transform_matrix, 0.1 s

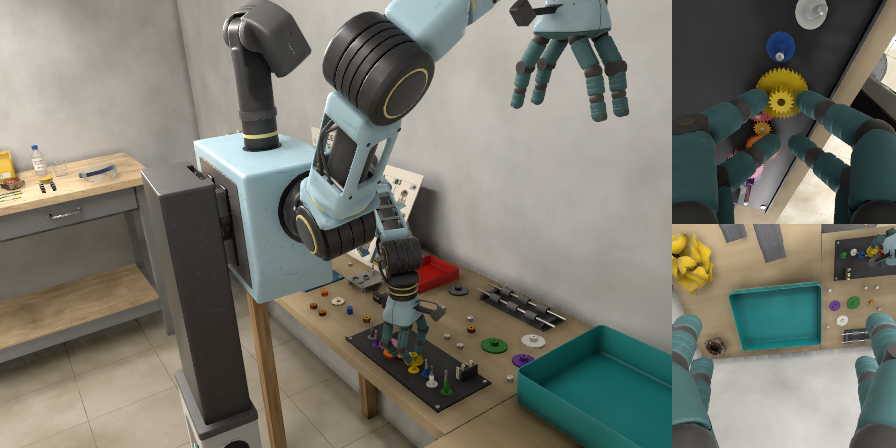R 328 -411 590, 0 0 -100, 0 100 0, 112, tips 19 -66 131, 19 66 131, -19 66 131, -19 -66 131. L 278 -80 46, 0 0 -100, -91 -42 0, 18, tips 18 16 131, 19 -19 132, -19 -10 129, -19 11 129. Base. Camera -250 -930 727, 39 85 -36, 89 -45 -8
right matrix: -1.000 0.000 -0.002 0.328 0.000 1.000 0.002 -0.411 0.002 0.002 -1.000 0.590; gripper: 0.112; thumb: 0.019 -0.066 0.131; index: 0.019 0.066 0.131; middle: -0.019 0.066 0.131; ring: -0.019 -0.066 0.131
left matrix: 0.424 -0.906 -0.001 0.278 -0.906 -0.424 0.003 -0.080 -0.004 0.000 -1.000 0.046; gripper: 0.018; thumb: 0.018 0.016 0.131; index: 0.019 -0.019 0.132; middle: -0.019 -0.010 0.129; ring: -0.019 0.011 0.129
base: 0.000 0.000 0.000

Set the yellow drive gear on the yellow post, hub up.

right matrix: -1.000 0.000 -0.001 0.328 0.000 1.000 0.001 -0.412 0.001 0.001 -1.000 0.590
left matrix: 0.423 -0.906 0.000 0.278 -0.906 -0.423 0.002 -0.080 -0.002 -0.001 -1.000 0.034; gripper: 0.003; thumb: 0.018 0.011 0.129; index: 0.019 -0.010 0.129; middle: -0.019 -0.009 0.128
